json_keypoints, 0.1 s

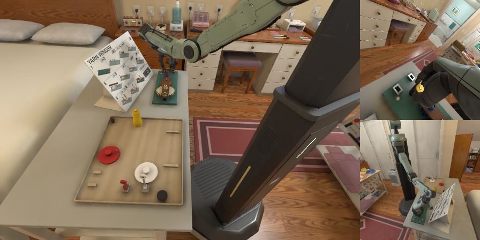R 677 108 77, 0 0 -100, -17 -99 0, 24, tips 21 34 148, 31 77 150, 8 79 150, -13 51 67. Base. Camera -282 526 630, 62 -35 -70, -45 -89 5
{"arm": {"points": [677.1, 108.0, 196.7, 680.5, 129.6, 76.7, 673.2, 86.0, 76.8], "thumb": [21.0, 34.5, 148.4], "index": [30.7, 76.9, 149.7], "middle": [7.6, 78.7, 149.8], "ring": [-13.4, 51.3, 67.0]}, "base": [0.0, 0.0, 0.000]}

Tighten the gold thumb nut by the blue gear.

{"arm": {"points": [677.3, 108.1, 196.7, 680.7, 129.5, 76.7, 673.5, 86.2, 76.8], "thumb": [20.9, 35.4, 147.8], "index": [30.7, 77.0, 149.7], "middle": [7.6, 78.1, 149.7], "ring": [-13.3, 51.2, 67.3]}, "base": [0.2, 0.0, 0.000]}
